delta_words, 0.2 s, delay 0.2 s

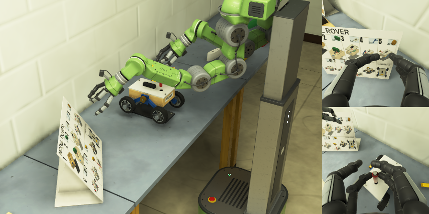R -10 981 1988, -76 64 -12, -16 0 99, 19, tips 18 -37 147, 18 -2 139, -18 13 148, -18 -14 148. L -290 1014 1670, -75 65 -15, -19 0 98, 19, tips 18 38 146, 18 2 139, -18 -61 146, -18 61 147. Base. Camera 1293, 0 53 85, 100 0 0

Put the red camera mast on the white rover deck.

R right 1 down 10 away 1 close 1t500499500i500500500m500487495r500513495 L right 0 open 1t500500500i500500500m500499500r500500500 B500500500
